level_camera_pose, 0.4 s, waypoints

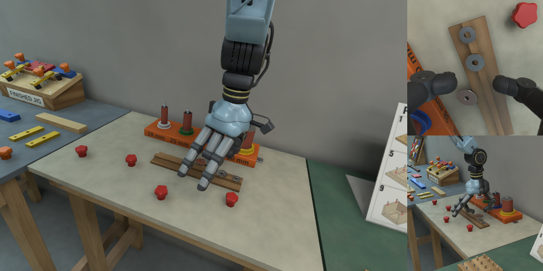R 90 323 445, 0 100 0, -64 0 -77, 41, tips 0 -33 158, 30 124 157, 0 31 160, -30 125 157. Camera 384, 6 49 87, 99 -12 0
R522581361500600500436500423041t500500500i500500500m500500500r500500500

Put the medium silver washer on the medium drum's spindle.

R523591361500600500437500423041t500501500
